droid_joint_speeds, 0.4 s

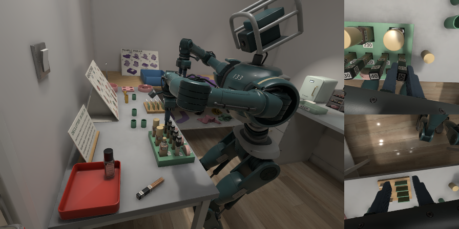R joints 123 81 -97 127 110 -107 29, 310 -330 1032, 0 0 -100, -34 94 0, 42. L joints 98 19 -97 104 96 -84 -92, 396 17 909, 0 0 -100, 7 -100 0, 17. Torso joints 336. Base. Camera 441 777 1305, -8 -90 -43, -99 4 11

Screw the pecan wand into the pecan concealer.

[0.00, 0.00, 0.00, 0.00, 0.00, 0.00, 0.00, 0.61, 0.00, 0.00, 0.00, 0.00, 0.00, 0.00, 0.00, 0.74, 0.000, 0.000, 0.000, 0.000]
